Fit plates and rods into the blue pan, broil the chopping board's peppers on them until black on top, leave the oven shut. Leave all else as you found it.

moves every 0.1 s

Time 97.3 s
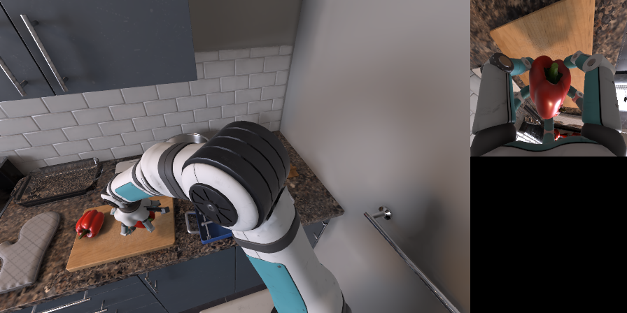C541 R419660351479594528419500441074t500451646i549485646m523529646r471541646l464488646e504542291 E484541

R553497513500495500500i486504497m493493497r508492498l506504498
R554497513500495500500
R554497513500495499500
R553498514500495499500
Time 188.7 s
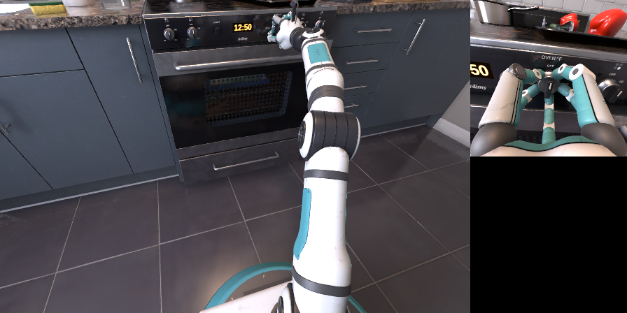C541 R544541493471500596561577518032t500476646i523491645m515519645r487520645l477493645e547561334 E484541

R501498498488501538500
R501499498487500545500
R501499498486500548500
R501499498485500549500i480508488m487485489r510483489
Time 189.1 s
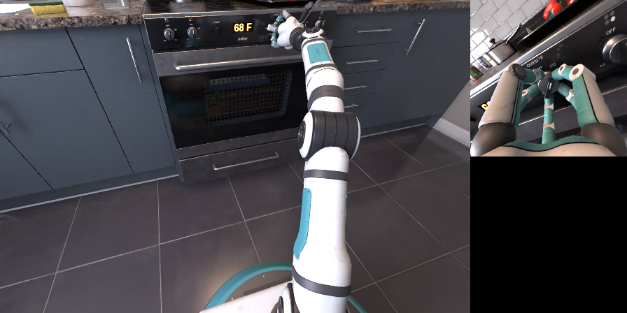C541 R544541493471500596500600500032t500476646i523492645m515519645r487520645l477493645e547561334 E484541

R502499498485501550500
R502499498485501550500
R501499498485500549500
R501499498485500549500
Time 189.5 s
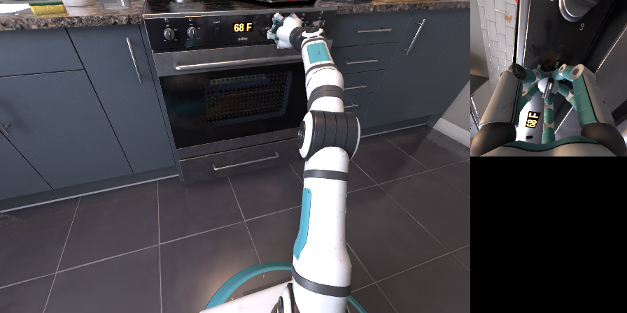C541 R544541493472500596433572480032t500476646i523492645m514519645r486520645l477493645e547561334 E484541

R502499498485501549500
R501499498485501550500
R501499498485500550500i481508489m488485490r510483489l518503491
R502499498485500549500
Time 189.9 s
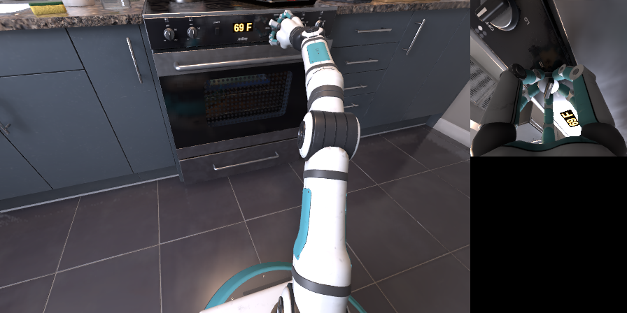C541 R544541493472501596404504472032t500476646i523493645m514519645r486519645l477492645e547561334 E484541

R502499498485501549500
R501499498486501550500
R501499498486500550500
R501499498485500549500
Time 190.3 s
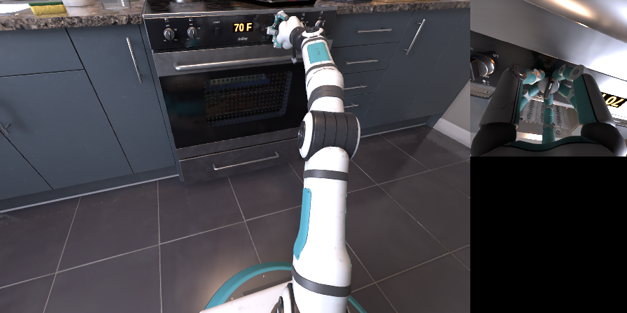C541 R544541493471501596428434479032t500476646i523493645m514519645r486519645l477492645e547561334 E484541

R501499498485500549500
R501499498485501550500
R501499498485501550500i480506489r511483489l518504490
R501499498486500549500
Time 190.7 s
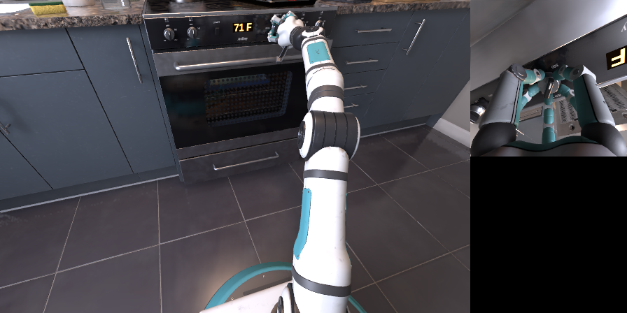C541 R544540493472501596492400499032t500476646i523493645m514519645r486519645l477492645e547561334 E484541

R501499498486500548500
R501499498486500546500
R501499498488500541500
R501499498491501530500
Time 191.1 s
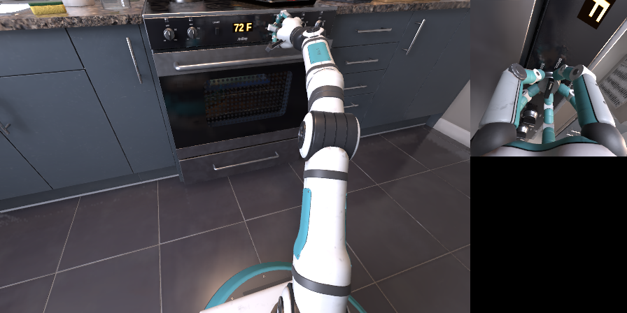C541 R544541493471501596552416517032t500476646i523493645m514519645r486519645l477492645e547561335 E484541

R501499498494501519500
R501499498497500509500
R501499498499500503500
hold
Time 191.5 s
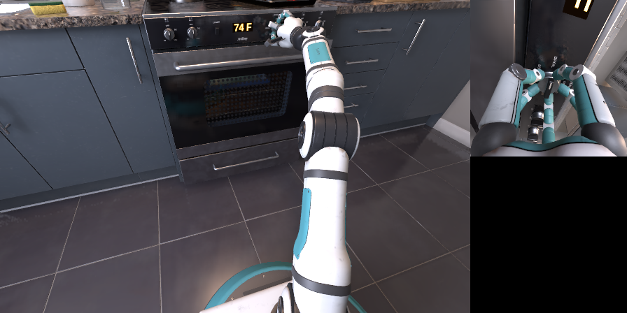C541 R544541493471501596562424520032t500476646i523493645m514519645r486519645l477492645e547561335 E484541

hold
Rt500508496i490503495m494492495r506491495l509502496
R501499497t500499500i499500500m500499500r500499500l501500500
Ri501500500m500501500r499500500l499500500
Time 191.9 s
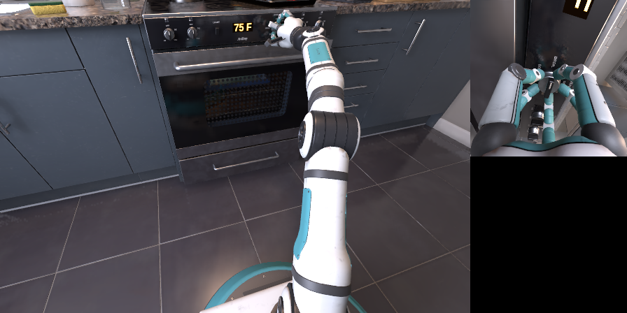C541 R544541493471501596562424520034t500474646i524492646m515520645r485520646l476492646e547561334 E484541

R501499496r499500500
Rt500500499i500500499m500500499r500500499l499500499
R501499496t500499499i500500499m500500499r500500499
R503499489t500494500i504498499m503504500r498504499l495498500
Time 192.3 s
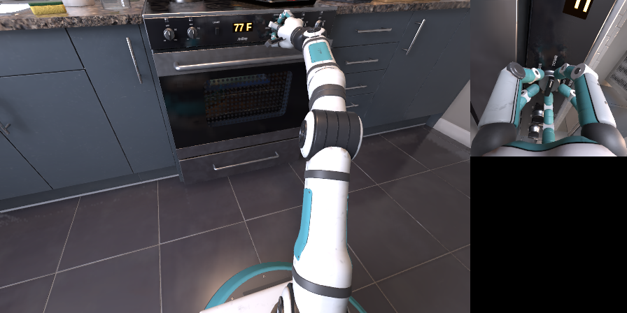C541 R545541491471501596562424520037t500474645i526492646m515521645r484521646l475492645e547560333 E484541

R506499480t500491501i509496500m506508501r495508500l492497501
R510498467i509496501r495508501l492497502
R512500458i506498501r496505501
R512505453l497499501
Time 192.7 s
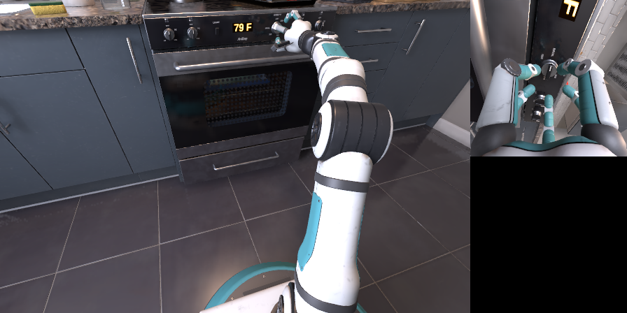C541 R549541477471501596562424519054t500465646i534489646m521529646r479529646l467489647e547548320 E484541

R509516456500500501500t500499500l498500500
R503532470m500500501
R496545486499500502500
R492553495
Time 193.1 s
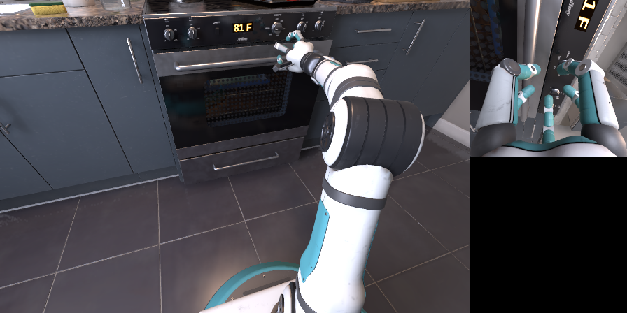C541 R550556466472500596564425519055t500464646i534489646m521529647r479529646l466489646e546541307 E484541

R491553496499500502500
R492552495499500502500
R492552495500500502500
R492552496500500502500
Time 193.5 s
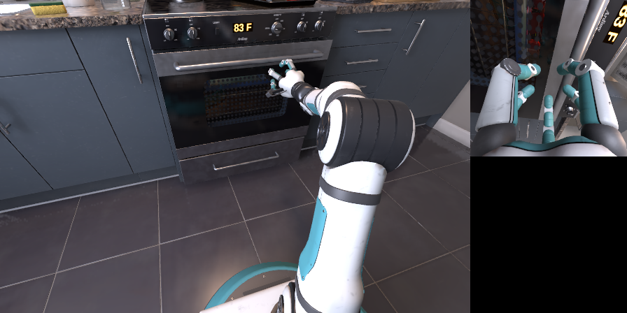C541 R546580464472500596566427519055t500464646i534489646m521529647r479529646l466489646e545542310 E484541

R491552496499500503500
R491549496
R493546496500500502500
R495536497
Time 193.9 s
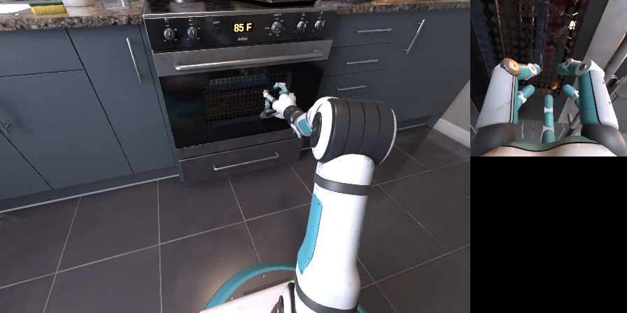C541 R543601463472500596568430520055t500464646i534489646m521529647r479529646l466489646e545546317 E484541

R496524498500500501500
R498512498
hold
hold
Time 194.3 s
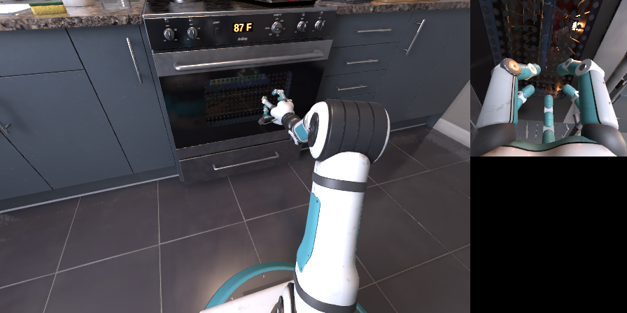C541 R542605462472499596569430520055t500464646i534489646m521529647r479529646l466489646e545548319 E484541

hold
hold
hold
hold
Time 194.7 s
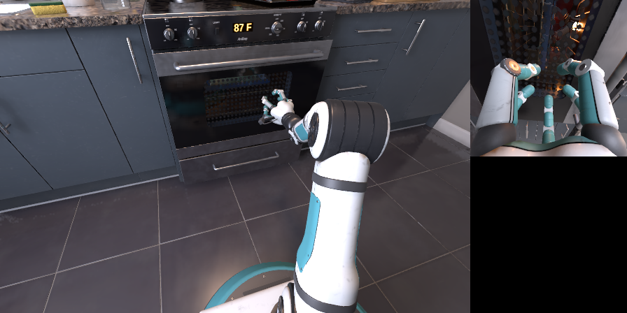C541 R542605462472500596569430520055t500464646i534489646m521529647r479529646l466489646e545548319 E484541

hold
hold
hold
hold
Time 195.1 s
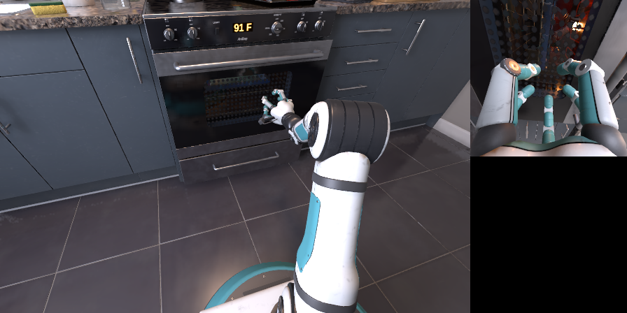C541 R542605462472500596569430520055t500464646i534489646m521529647r479529646l466489646e545548319 E484541

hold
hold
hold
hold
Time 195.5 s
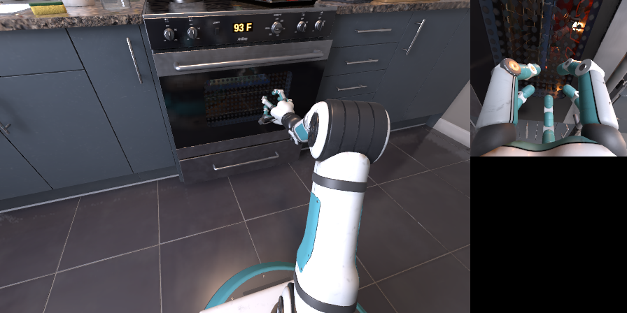C541 R542605462472500596569430520055t500464646i534489646m521529647r479529646l466489646e545548319 E484541

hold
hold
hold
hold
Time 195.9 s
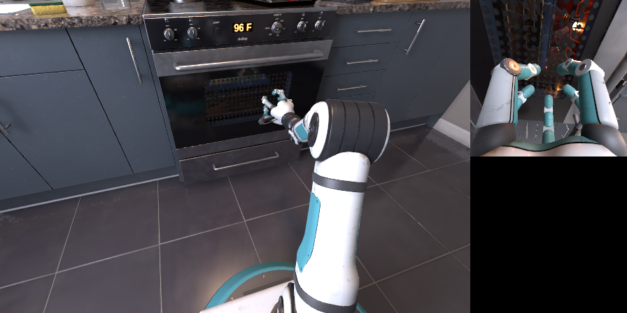C541 R542605462472500596569430520055t500464646i534489646m521529647r479529646l466489646e545548319 E484541

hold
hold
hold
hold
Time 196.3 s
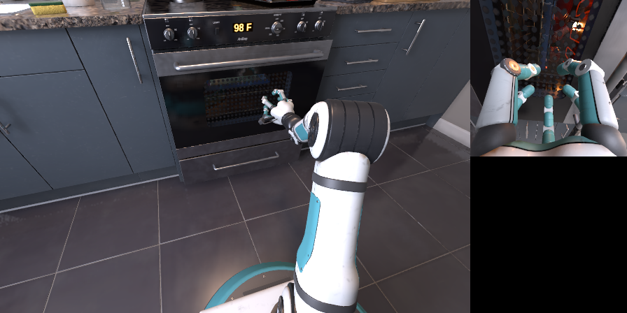C541 R542605462472500596569430520055t500464646i534489646m521529647r479529646l466489646e545548319 E484541

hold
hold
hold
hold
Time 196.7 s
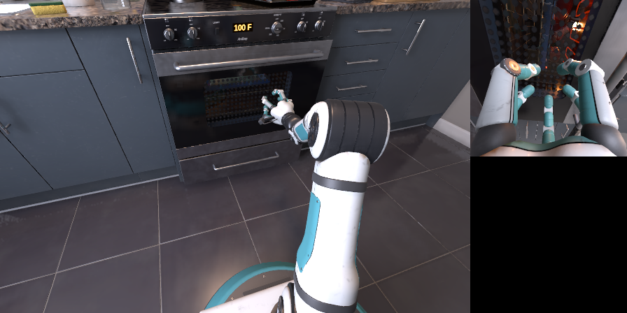C541 R542605462472500596569430520055t500464646i534489646m521529647r479529646l466489646e545548319 E484541

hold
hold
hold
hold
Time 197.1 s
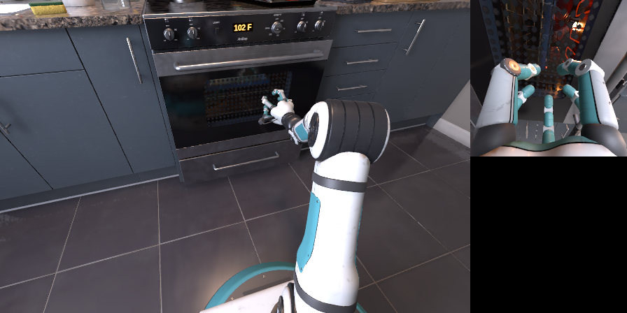C541 R542605462472500596569430520055t500464646i534489646m521529647r479529646l466489646e545548319 E484541

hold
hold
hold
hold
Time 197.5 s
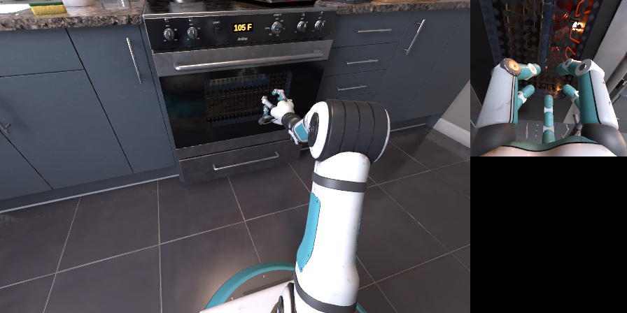C541 R542605462472500596569430520055t500464646i534489646m521529647r479529646l466489646e545548319 E484541

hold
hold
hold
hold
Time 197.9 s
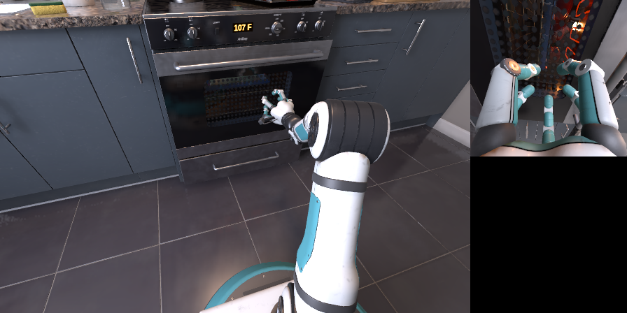C541 R542605462472500596569430520055t500464646i534489646m521529647r479529646l466489646e545548319 E484541

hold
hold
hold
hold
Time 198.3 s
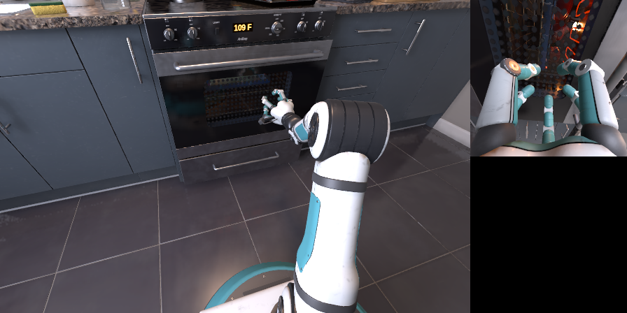C541 R542605462472500596569430520055t500464646i534489646m521529647r479529646l466489646e545548319 E484541

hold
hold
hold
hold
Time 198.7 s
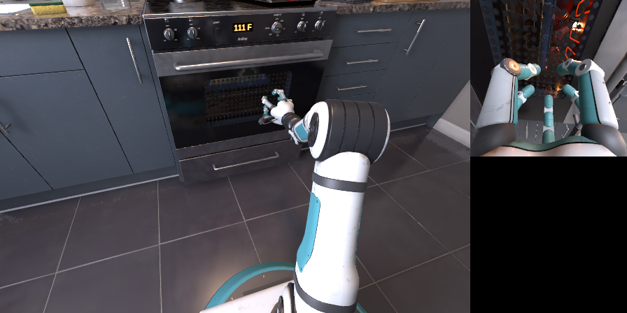C541 R542605462472500596569430520055t500464646i534489646m521529647r479529646l466489646e545548319 E484541

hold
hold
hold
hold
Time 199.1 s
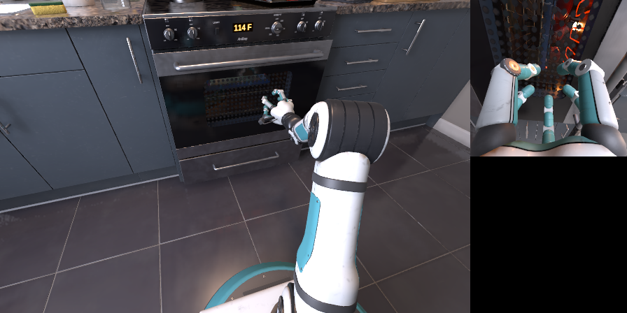C541 R542605462472500596569430520055t500464646i534489646m521529647r479529646l466489646e545548319 E484541

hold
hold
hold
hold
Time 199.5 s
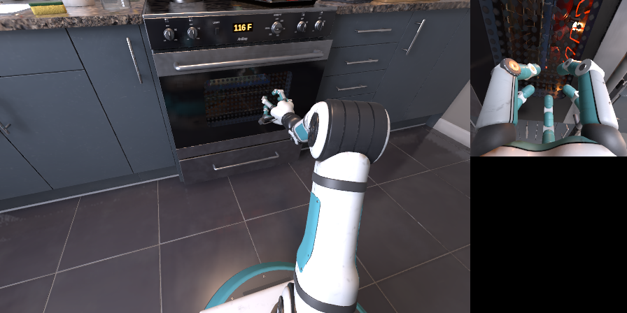C541 R542605462472500596569430520055t500464646i534489646m521529647r479529646l466489646e545548319 E484541

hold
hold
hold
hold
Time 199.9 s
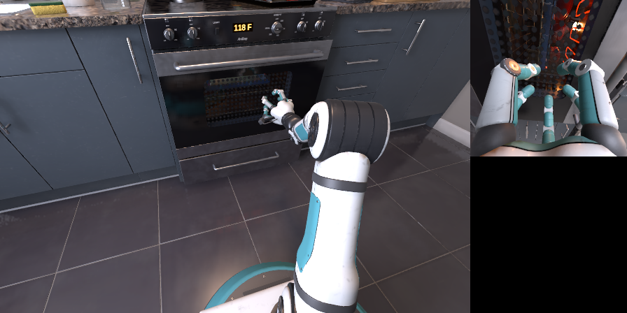C541 R542605462472500596569430520055t500464646i534489646m521529647r479529646l466489646e545548319 E484541

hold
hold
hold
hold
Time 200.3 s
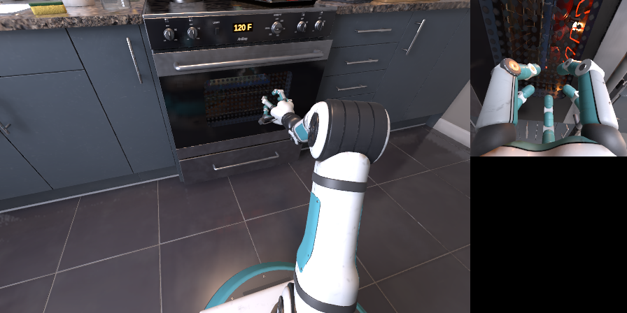C541 R542605462472500596569430520055t500464646i534489646m521529647r479529646l466489646e545548319 E484541

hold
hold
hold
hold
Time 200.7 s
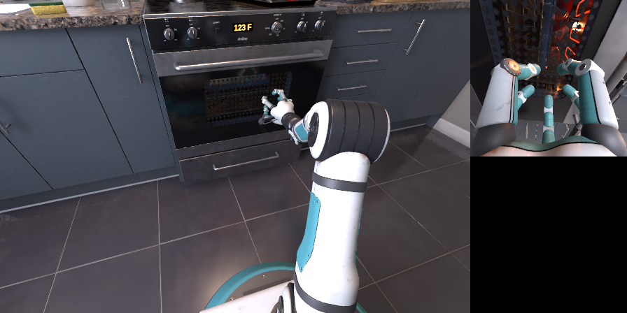C541 R542605462472500596569430520055t500464646i534489646m521529647r479529646l466489646e545548319 E484541

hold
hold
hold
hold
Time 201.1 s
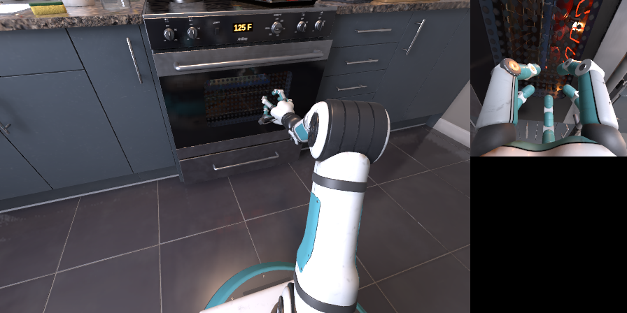C541 R542605462472500596569430520055t500464646i534489646m521529647r479529646l466489646e545548319 E484541

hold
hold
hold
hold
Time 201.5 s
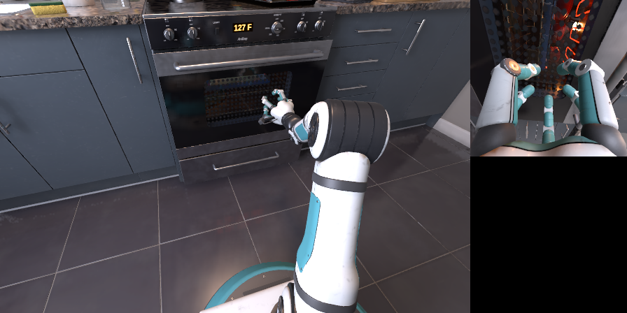C541 R542605462472500596569430520055t500464646i534489646m521529647r479529646l466489646e545548319 E484541

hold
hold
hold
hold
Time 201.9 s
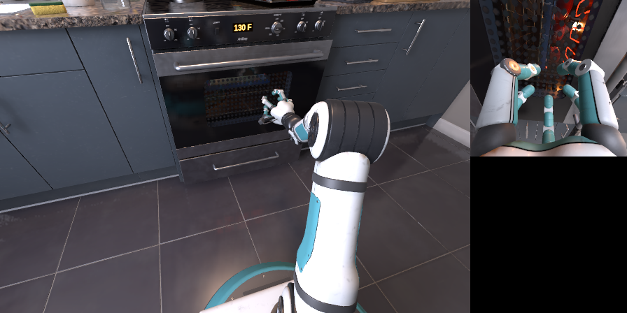C541 R542605462472500596569430520055t500464646i534489646m521529647r479529646l466489646e545548319 E484541

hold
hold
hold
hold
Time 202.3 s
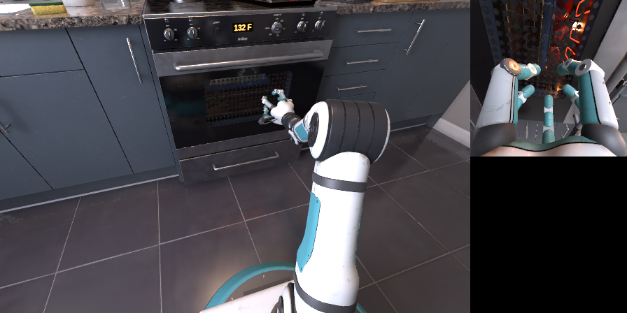C541 R542605462472500596569430520055t500464646i534489646m521529647r479529646l466489646e545548319 E484541

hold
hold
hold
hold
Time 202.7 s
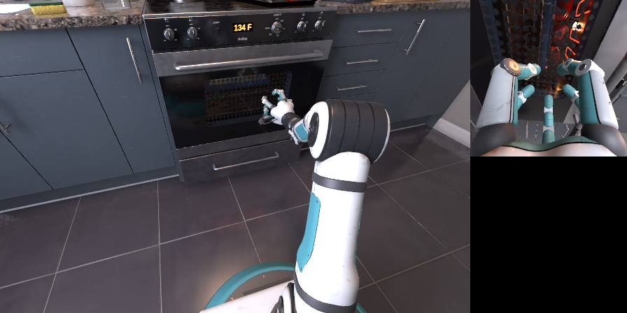C541 R542605462472500596569430520055t500464646i534489646m521529647r479529646l466489646e545548319 E484541

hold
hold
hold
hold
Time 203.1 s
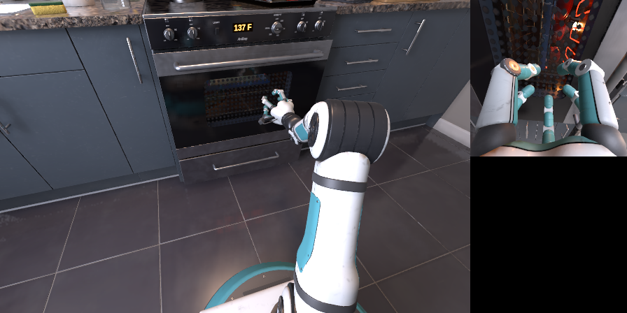C541 R542605462472500596569430520055t500464646i534489646m521529647r479529646l466489646e545548319 E484541

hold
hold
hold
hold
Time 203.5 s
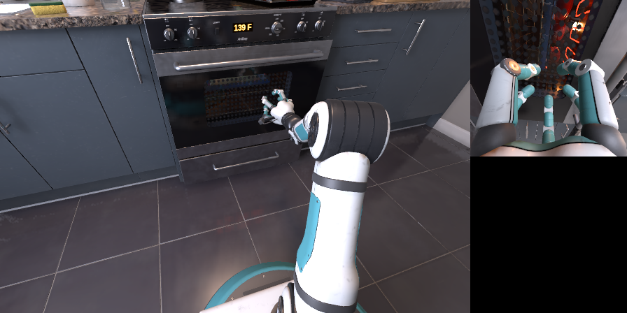C541 R542605462472500596569430520055t500464646i534489646m521529647r479529646l466489646e545548319 E484541

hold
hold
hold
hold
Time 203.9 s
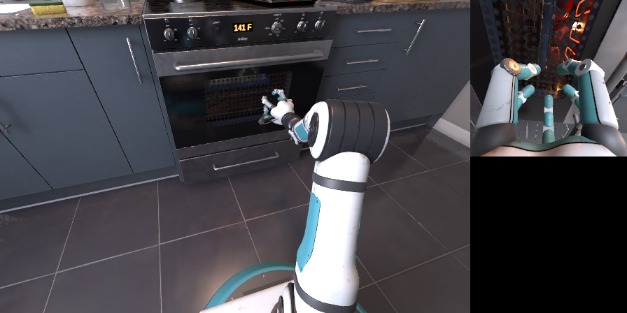C541 R542605462472500596569430520055t500464646i534489646m521529647r479529646l466489646e545548319 E484541

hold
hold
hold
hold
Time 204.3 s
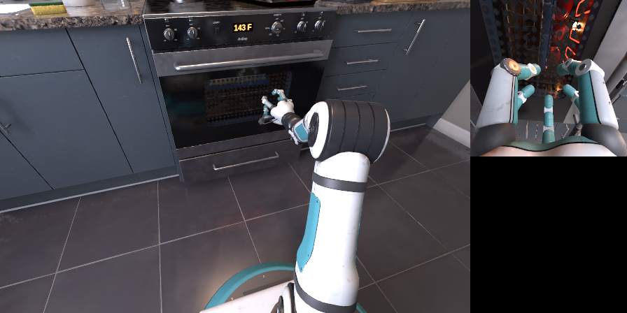C541 R542605462472500596569430520055t500464646i534489646m521529647r479529646l466489646e545548319 E484541

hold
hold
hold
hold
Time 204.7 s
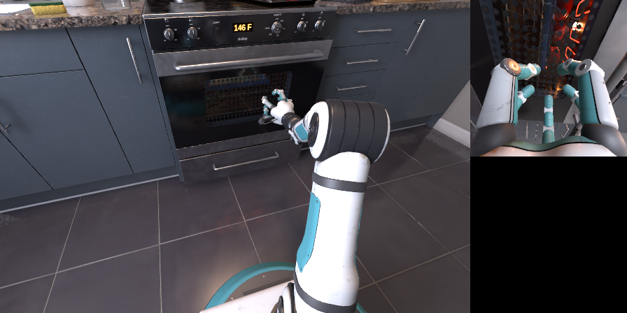C541 R542605462472500596569430520055t500464646i534489646m521529647r479529646l466489646e545548319 E484541

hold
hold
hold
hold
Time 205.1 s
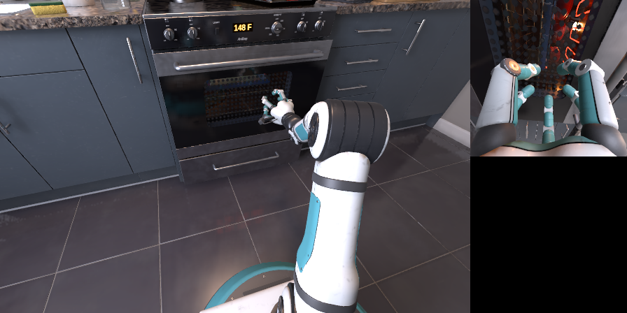C541 R542605462472500596569430520055t500464646i534489646m521529647r479529646l466489646e545548319 E484541

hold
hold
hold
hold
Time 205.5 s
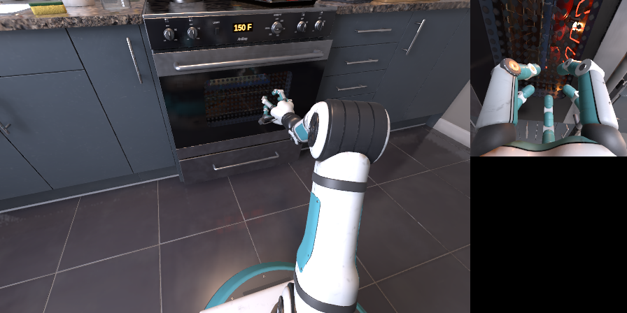C541 R542605462472500596569430520055t500464646i534489646m521529647r479529646l466489646e545548319 E484541

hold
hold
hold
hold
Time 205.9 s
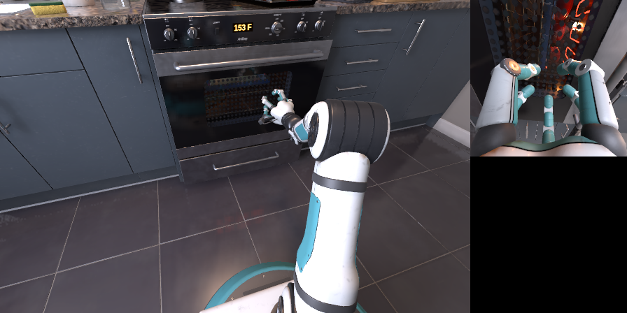C541 R542605462472500596569430520055t500464646i534489646m521529647r479529646l466489646e545548319 E484541

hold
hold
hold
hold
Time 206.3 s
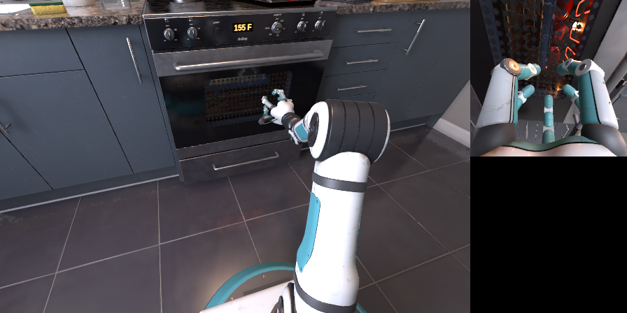C541 R542605462472500596569430520055t500464646i534489646m521529647r479529646l466489646e545548319 E484541

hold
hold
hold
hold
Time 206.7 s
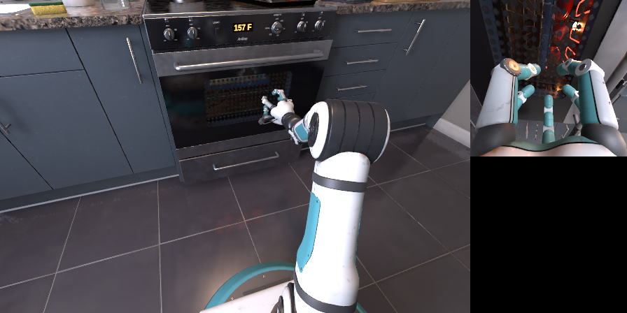C541 R542605462472500596569430520055t500464646i534489646m521529647r479529646l466489646e545548319 E484541

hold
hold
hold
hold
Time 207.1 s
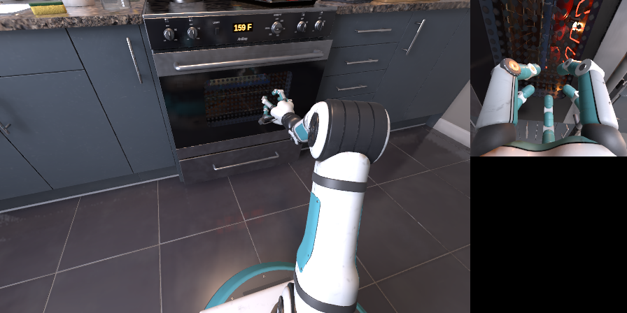C541 R542605462472500596569430520055t500464646i534489646m521529647r479529646l466489646e545548319 E484541

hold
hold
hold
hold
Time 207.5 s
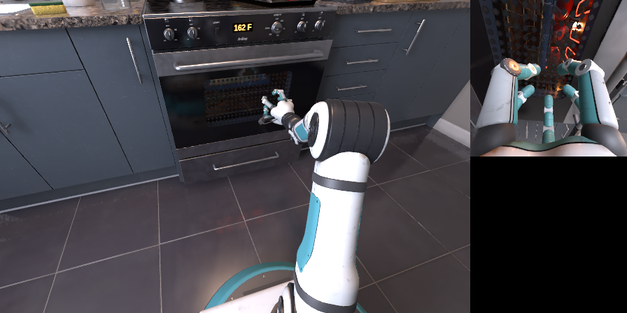C541 R542605462472500596569430520055t500464646i534489646m521529647r479529646l466489646e545548319 E484541

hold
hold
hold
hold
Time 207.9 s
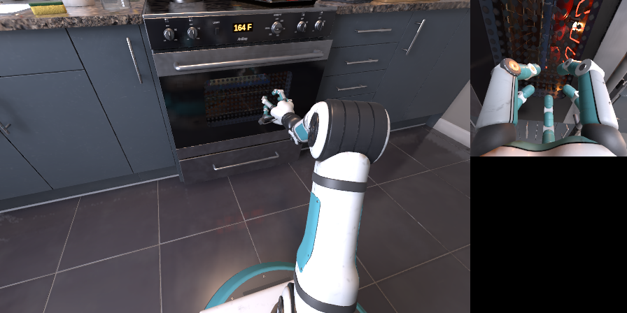C541 R542605462472500596569430520055t500464646i534489646m521529647r479529646l466489646e545548319 E484541

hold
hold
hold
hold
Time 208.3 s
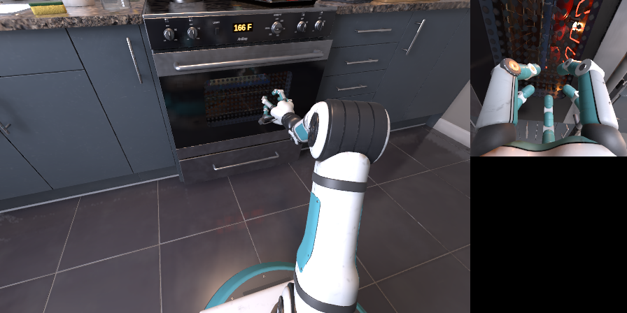C541 R542605462472500596569430520055t500464646i534489646m521529647r479529646l466489646e545548319 E484541

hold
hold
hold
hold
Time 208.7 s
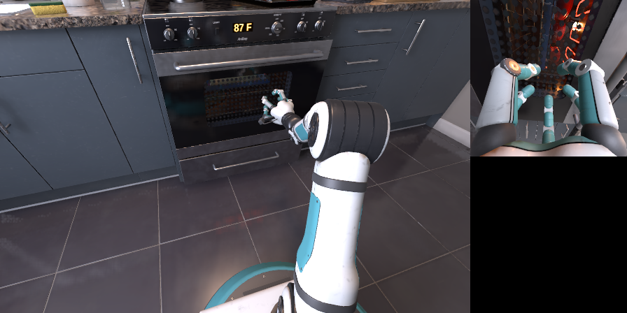C541 R542605462472500596569430520055t500464646i534489646m521529647r479529646l466489646e545548319 E484541

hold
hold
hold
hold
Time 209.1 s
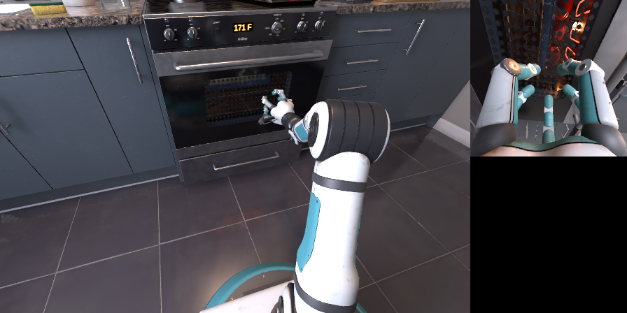C541 R542605462472500596569430520055t500464646i534489646m521529647r479529646l466489646e545548319 E484541

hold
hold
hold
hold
